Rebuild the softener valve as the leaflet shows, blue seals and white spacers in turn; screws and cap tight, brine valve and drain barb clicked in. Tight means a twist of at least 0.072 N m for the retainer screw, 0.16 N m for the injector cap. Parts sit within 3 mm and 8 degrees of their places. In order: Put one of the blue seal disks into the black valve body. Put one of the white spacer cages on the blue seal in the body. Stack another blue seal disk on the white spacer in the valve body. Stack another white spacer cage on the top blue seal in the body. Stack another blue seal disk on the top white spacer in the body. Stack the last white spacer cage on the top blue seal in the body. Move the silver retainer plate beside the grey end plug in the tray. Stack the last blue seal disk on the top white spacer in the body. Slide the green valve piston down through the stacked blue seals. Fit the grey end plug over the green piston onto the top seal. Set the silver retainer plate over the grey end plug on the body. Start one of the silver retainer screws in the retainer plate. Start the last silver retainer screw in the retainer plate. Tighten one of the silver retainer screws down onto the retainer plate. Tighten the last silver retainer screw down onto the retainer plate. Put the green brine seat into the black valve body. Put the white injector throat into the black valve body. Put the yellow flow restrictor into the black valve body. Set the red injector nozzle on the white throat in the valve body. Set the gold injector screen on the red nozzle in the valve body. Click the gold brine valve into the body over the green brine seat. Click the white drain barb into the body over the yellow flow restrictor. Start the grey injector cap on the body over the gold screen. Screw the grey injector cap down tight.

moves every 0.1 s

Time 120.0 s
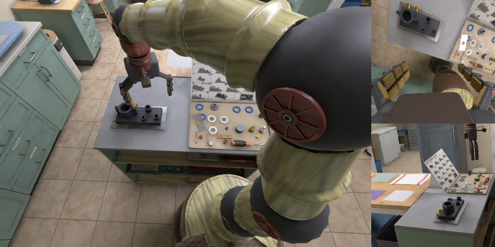C559 R469626353500600500595500533132e531525275

R502498499500500500460
R504495501500500500460
R507489505500500500460
R515492514500501500500
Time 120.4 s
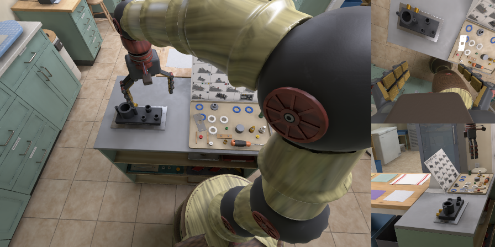C559 R471623354500600500595500533132e532525275

R526501524500502500500
R535515533500503500500
R539524539500505500460
R540531540501506500460
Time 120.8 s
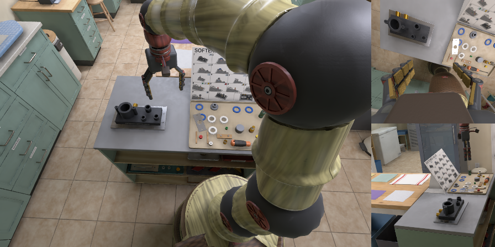C559 R483631368499600499596501527106e531526281

R540535539501507499460
R539537536501507499460
R538540535501508499466
R537541534501508500500
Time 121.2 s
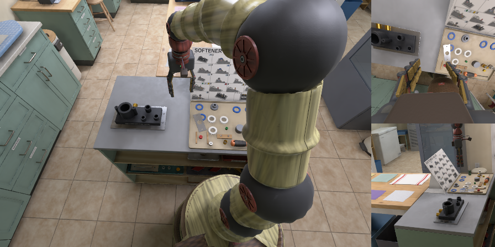C559 R498646383500600499599501517069e530530293

R536544533501509500500
R534546532501508499500
R532548531502508499500
R529551528502508499500
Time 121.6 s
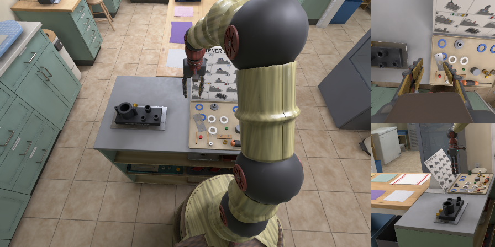C559 R510663394500600499600500507058e530538309

R527553525501507500500
R523555521501506500500
R519555518501505500500
R514551512501504499500
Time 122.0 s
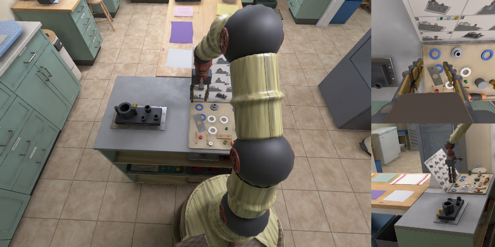C559 R520688404499600498600501497058e532549325

R509543507
R504533503
R502523501502500500500
R501513500
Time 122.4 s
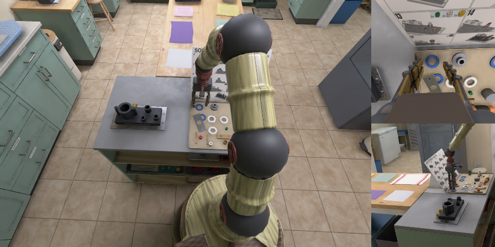C559 R522701406500600500600500496058e532557333

hold
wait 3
R500499499
hold
R500498498
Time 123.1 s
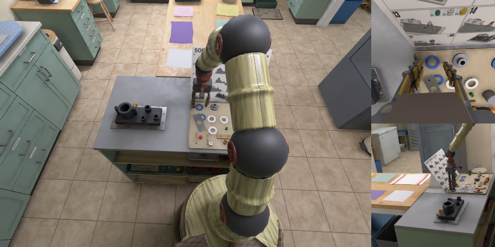C559 R522702406500600500600500496058e532557334

R500497498
hold
hold
hold
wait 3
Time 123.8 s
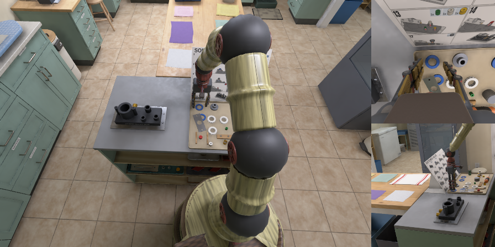C559 R521701406500600500600500496058e532557334

R499505500
R498511501
R499514500
R500510500
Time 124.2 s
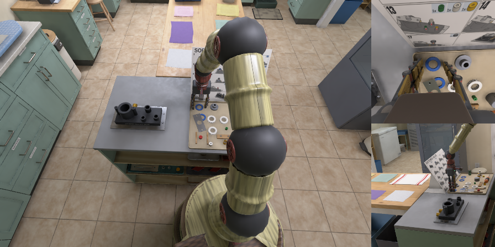C559 R521706406500600500600500496058e531560336

hold
hold
R500499499500500500484
hold
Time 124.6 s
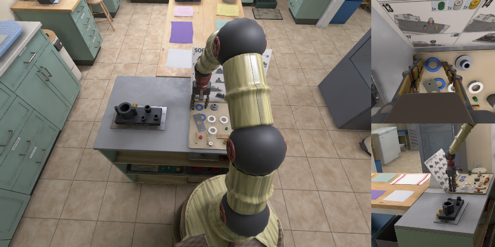C559 R521706407500600500600500496058e531560337

hold
hold
hold
hold
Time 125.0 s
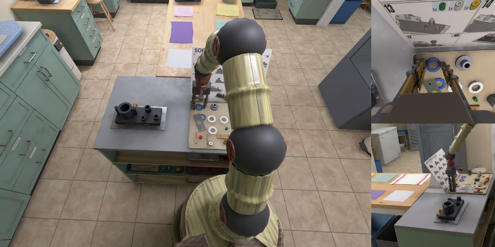C559 R521706407500600500600500496045e531560337

hold
hold
R501489499
R498477499
R488464498
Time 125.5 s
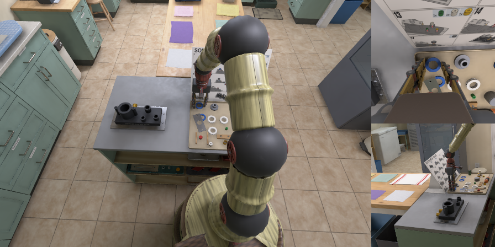C559 R520701406500600500600500496045e531558334

R475460494
R460460491
R449465490
R443470490
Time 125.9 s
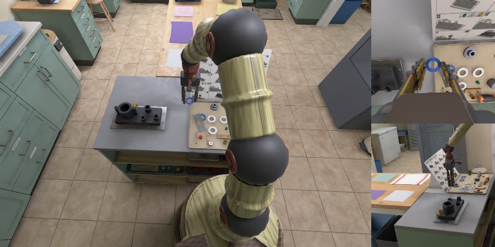C559 R503686404501600500600499496045e525551326

R442475489
R441477489
R440480488
R440482488
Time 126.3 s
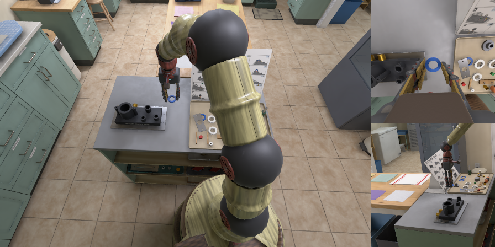C559 R479678399501600500600499496045e516549321

R440485488
R439486489
R439488488
R439490488
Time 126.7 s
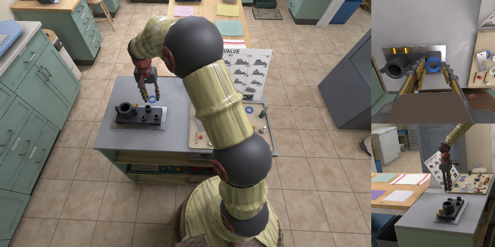C559 R458673395501600500600499496045e505550319

R439492489
R441495489
R444498489
R453502491
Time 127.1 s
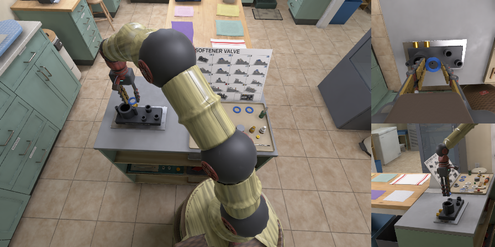C559 R431672390501600500600499496045e494555319

R463505492
R477508495
R487508497
R496506498
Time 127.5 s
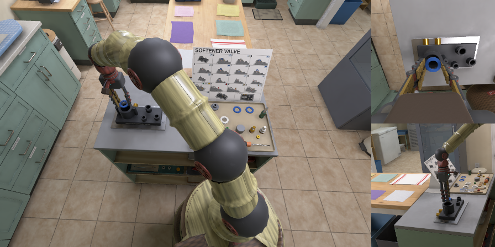C559 R422676388500600500600500496045e488560320

hold
hold
hold
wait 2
R503498500
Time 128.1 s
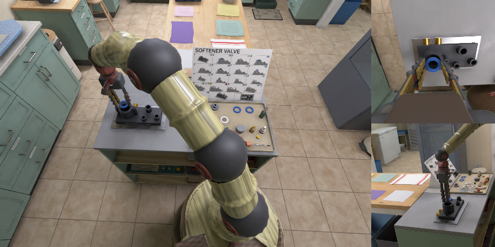C559 R422676388500600500600500496045e487561320

R503497500
hold
hold
hold
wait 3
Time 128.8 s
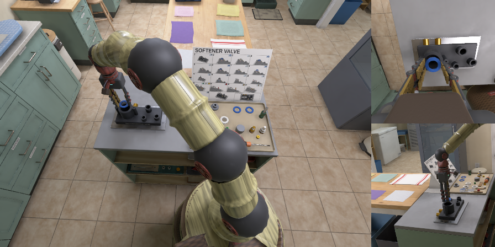C559 R422676389500600500600500496045e487561320

R501504498
R500509497
R500512497
R501510499
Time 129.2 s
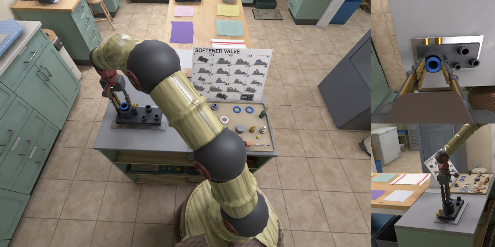C559 R421679388500600500600500496045e486562320

R502508499
R502506499
hold
hold
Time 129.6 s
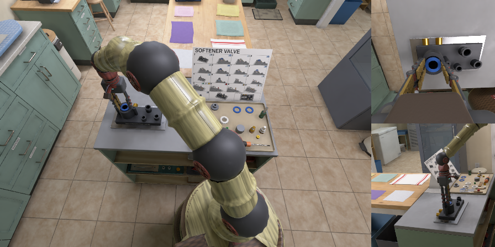C559 R421682388500600500600500496045e486563321

hold
R501500499500500500510
R501500499500500500509
hold
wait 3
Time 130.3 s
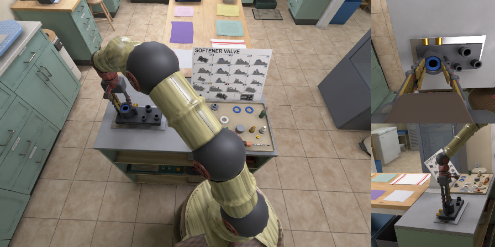C559 R421682388500600500600500496051e485563321

R502499499
hold
hold
hold
R504491499500500500503
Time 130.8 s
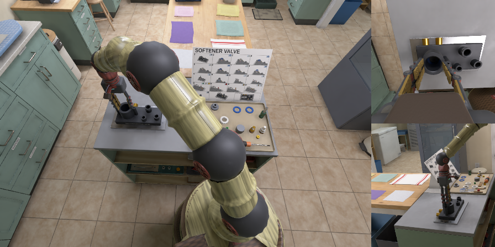C559 R421682388500600500600500496054e486563321

R508483499
R522478499500503500500
R538482498500506500500
R553488498500512500500
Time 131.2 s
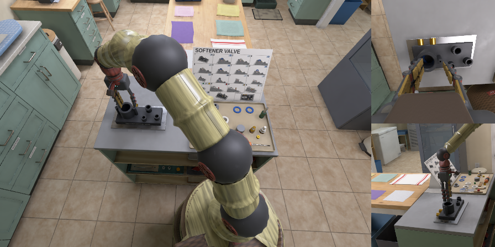C559 R430676388500600500600500493057e492557318

R561493497500517500500
R565497497500522500500
R566499497500525499500
R566502497499527499500
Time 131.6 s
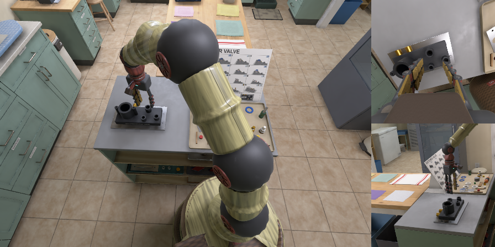C559 R454675387499600500594501465057e505548315

R565504497499529499500
R565505498500530499500
R565505497500531499500
R566507497500531499500
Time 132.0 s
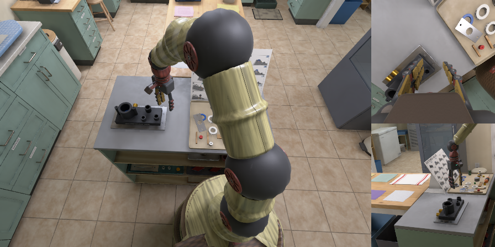C559 R479678386499600500571501430057e517544312

R565509497500530499500
R565511497500529499500
R564513497500528499500
R564514498500526499500
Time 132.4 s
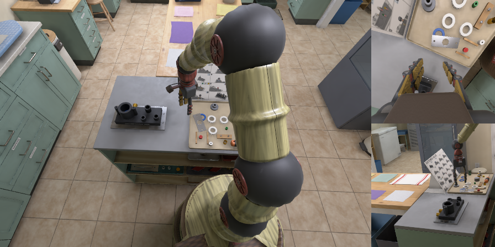C559 R505682386499600500537501407057e527542312

R563517498500524499500
R560520498500520499500
R555522498500516499500
R544524498500510499500
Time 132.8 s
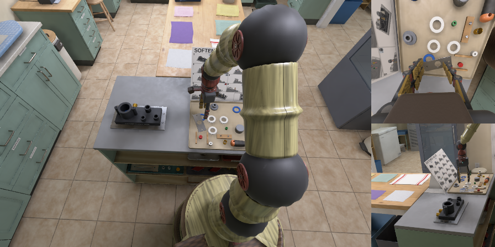C559 R526689385499600500511500401057e536544316

R533523498
R519521498
R509516499
R503508500
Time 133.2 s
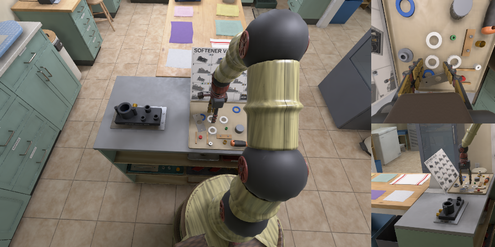C559 R537700385499600500505500400057e540548320

R501502499
hold
hold
hold
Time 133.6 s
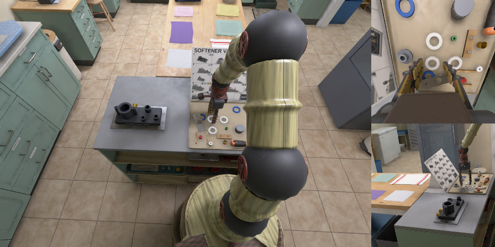C559 R538700385500600500505500400057e540549321

hold
hold
R499499499
hold
hold
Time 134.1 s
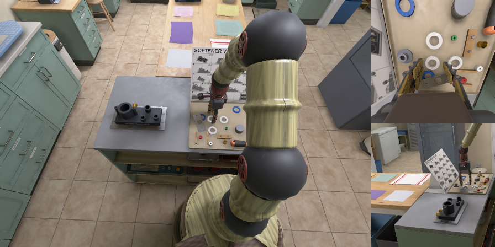C559 R538701385500600500505500400057e540549321

R500498499
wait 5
R499505500
R499511501
R499513500
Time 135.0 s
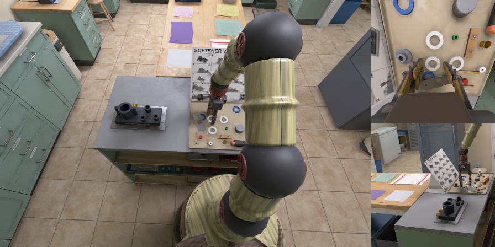C559 R537703385500600500505500400057e540550323

R500509500
hold
hold
R500498499
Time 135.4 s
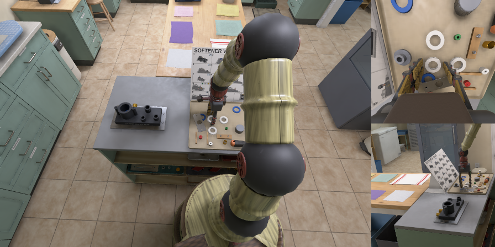C559 R537706385500600500505500400057e540552324

hold
hold
R500498500500500500485
R500498499
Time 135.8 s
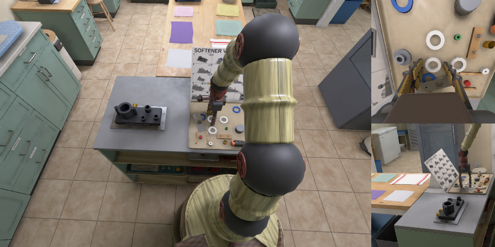C559 R537706385500600500505500400057e540552324

hold
hold
hold
hold
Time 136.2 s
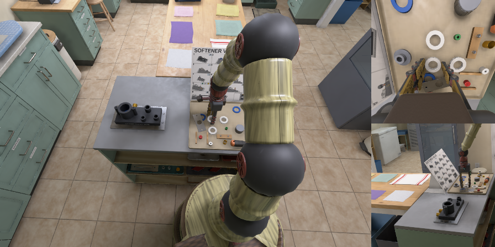C559 R537706385500600500505500400046e540552324

hold
hold
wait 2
R499489499
R495478499
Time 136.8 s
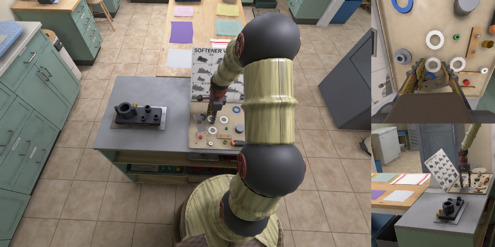C559 R537705385500600500505500400046e539551324

R482467500
R467464500
R453465501
R445470501
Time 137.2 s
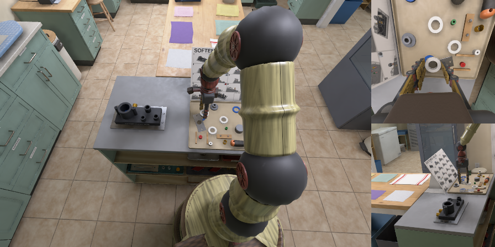C559 R523690386500600500505500400046e534545316

R441476501
R439478502
R439481501
R438483501
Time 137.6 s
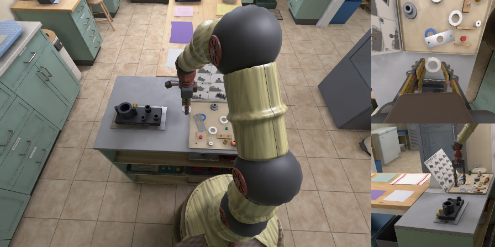C559 R499682386501600500505500400046e525543313

R438485501
R438487501
R438488502500500501500
R438490501
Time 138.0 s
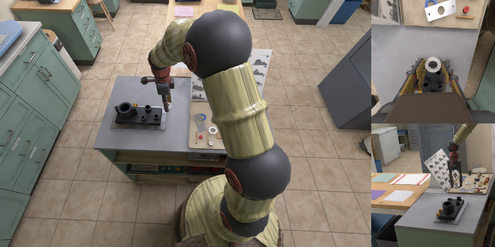C559 R474677387501600500505500400046e515545313

R438491502
R438492502
R438493501
R438495501
